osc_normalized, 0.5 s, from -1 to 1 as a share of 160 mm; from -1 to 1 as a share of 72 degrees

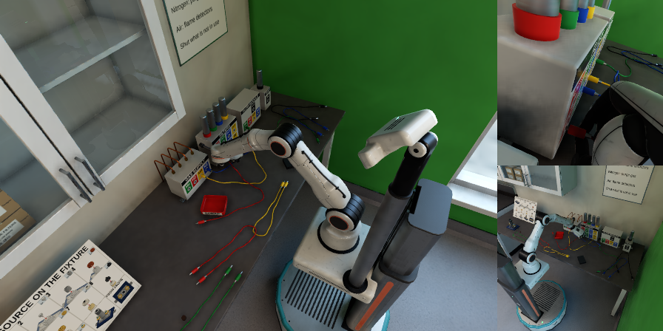R 766 -171 861, 33 0 -94, 0 -100 0, 0, tips 22 59 153, 27 72 156, 9 62 94, -14 58 85, -30 58 76. Base. Camera -6 683 2049, 39 -55 -73, -85 -51 -7

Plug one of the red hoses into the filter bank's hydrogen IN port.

[-0.045, -0.002, -0.003, 0.000, 0.000, 0.000, 1.00, -0.027, -0.153, 0.091, -0.037, 0.164, 0.107, 0.001, 0.003, 0.020, -0.003, -0.004, 0.017, 0.000, -0.008, 0.015, 0.000, 0.000, 0.000]
